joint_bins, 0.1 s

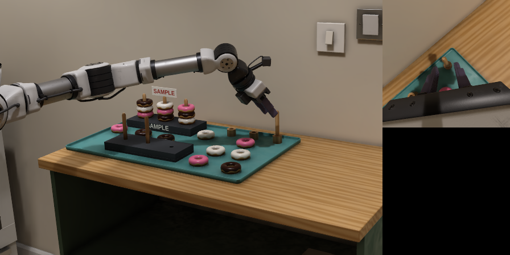R joints -15 90 81 55 113 63 -30, 1028 -177 108, 60 -14 -79, -22 -97 0, 36. Torso joints 602. Camera -260 -1463 624, 59 76 -29, 78 -62 -5

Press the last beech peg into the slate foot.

131 127 128 122 128 126 131 83 128
